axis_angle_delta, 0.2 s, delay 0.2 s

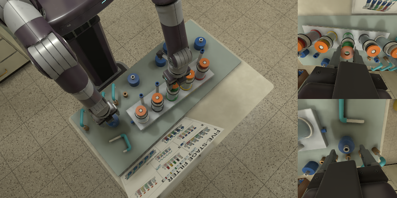R 402 -206 931, 1 0 -100, -4 -100 0, 76. L 510 94 1041, -1 1 -100, -19 -98 -1, 41. Base. Camera 716 -197 1854, -27 19 -95, 67 74 -4

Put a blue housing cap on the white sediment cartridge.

right position: 0.1 0.0 0.0; rotation: -0.99 -0.11 -0.01 0.1
left position: 0.0 -0.1 -1.0; rotation: -0.58 -0.81 -0.02 0.2; gripper: 3.1
base: 0.0 0.0 0.0
